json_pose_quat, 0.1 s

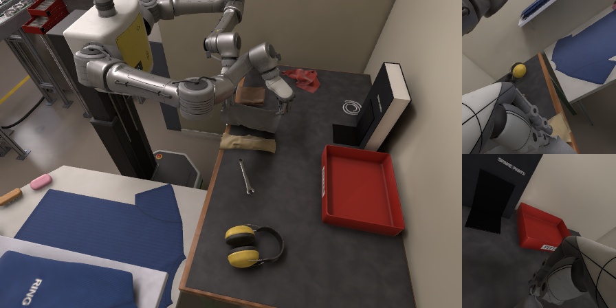R 734 -70 1086, 0 0 -100, 82 -58 0, 0, tips 18 48 135, 24 56 136, 6 52 136, -11 51 131. L 503 -68 1085, 0 0 -100, -17 99 0, 0, tips 17 -43 135, 28 -51 135, 6 -53 136, -11 -52 132. Base. Camera 689 -902 1820, -12 61 -78, 98 19 -1
{"right": {"position": [0.734, -0.070, 1.086], "rotation": [0.001, 0.888, 0.460, 0.001], "gripper": 0.000, "thumb": [0.018, 0.048, 0.135], "index": [0.024, 0.056, 0.136], "middle": [0.006, 0.052, 0.136], "ring": [-0.011, 0.051, 0.131]}, "left": {"position": [0.503, -0.068, 1.085], "rotation": [0.001, 0.084, -0.996, 0.000], "gripper": 0.000, "thumb": [0.017, -0.043, 0.135], "index": [0.028, -0.051, 0.135], "middle": [0.006, -0.053, 0.136], "ring": [-0.011, -0.052, 0.132]}, "base": [0.000, 0.000, 0.000]}

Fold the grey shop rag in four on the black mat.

{"right": {"position": [0.733, -0.082, 1.067], "rotation": [0.002, 0.888, 0.460, 0.001], "thumb": [0.021, 0.072, 0.124], "index": [0.021, 0.040, 0.130], "middle": [0.006, 0.044, 0.131], "ring": [-0.011, 0.052, 0.131]}, "left": {"position": [0.502, -0.080, 1.065], "rotation": [0.000, 0.084, -0.996, 0.002], "thumb": [0.020, -0.068, 0.124], "index": [0.022, -0.039, 0.129], "middle": [0.006, -0.044, 0.132], "ring": [-0.011, -0.051, 0.131]}}
